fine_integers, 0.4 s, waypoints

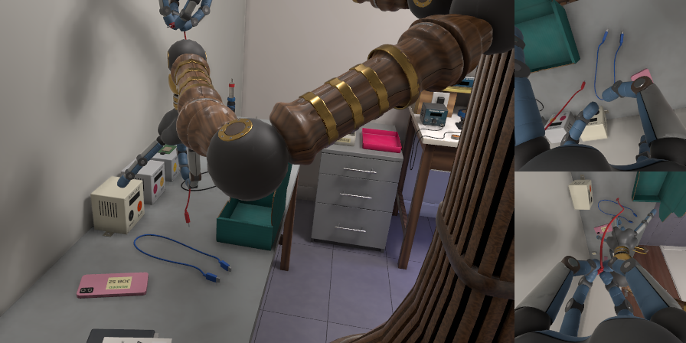R 672 -5 1337, 15 42 -90, -69 69 20, 7, tips 0 -12 178, 12 5 178, -3 14 178, -14 -6 178. L 616 111 996, 0 -1 -100, -50 87 -1, 17, tips 0 18 163, 146 0 157, 0 -18 163, -146 0 157. Base. Camera 330 1024 1465, 13 -90 -42, -99 -16 5
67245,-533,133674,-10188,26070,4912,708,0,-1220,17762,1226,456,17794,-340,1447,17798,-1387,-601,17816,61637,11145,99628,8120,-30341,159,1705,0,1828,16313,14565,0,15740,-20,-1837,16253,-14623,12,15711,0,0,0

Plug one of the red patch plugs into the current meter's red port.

67243,-542,133682,-10126,26073,4931,0,0,768,16430,-1952,-30,15522,37,-1623,15632,1743,-7,15595,61660,11231,99587,8120,-30340,158,1787,0,1849,16317,14535,0,15794,-20,-1848,16248,-14617,12,15743,-13,-27,0
